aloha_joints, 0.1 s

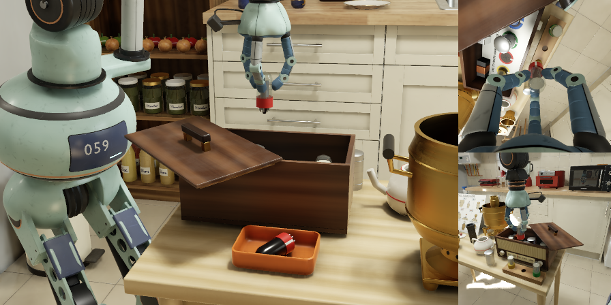R joints -22 13 114 -5 44 -88, 380 154 931, 0 -1 -100, -40 92 0, 21, tips 0 -16 145, 19 11 146, -16 10 146. Torso joints 233. Base. Camera 1137 -675 1209, -67 65 -35, 70 71 -3
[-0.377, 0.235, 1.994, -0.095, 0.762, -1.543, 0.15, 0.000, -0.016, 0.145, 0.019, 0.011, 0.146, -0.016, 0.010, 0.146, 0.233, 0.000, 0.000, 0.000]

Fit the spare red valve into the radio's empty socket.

[-0.354, 0.253, 1.962, -0.088, 0.775, -1.406, 0.04, 0.000, 0.008, 0.131, -0.010, -0.006, 0.126, 0.014, -0.007, 0.124, 0.233, 0.000, 0.000, 0.000]
